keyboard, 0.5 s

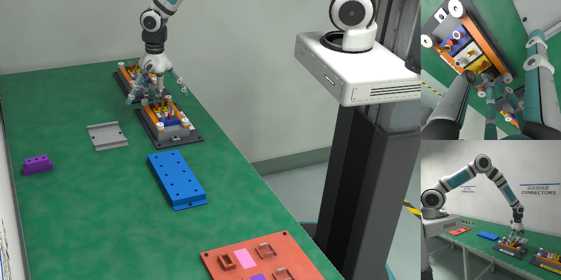R -149 788 1522, 0 100 0, -38 0 92, 14, tips 0 -15 145, 98 -32 141, 9 12 146, -9 12 146, -91 -29 144. Base. Camera 884, 2 53 85, 100 -3 0

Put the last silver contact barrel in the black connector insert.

> r13 z2 thumb 0 -1 1 index 9 -3 -7 middle 0 1 0 ring 0 1 1 little -19 -7 -13
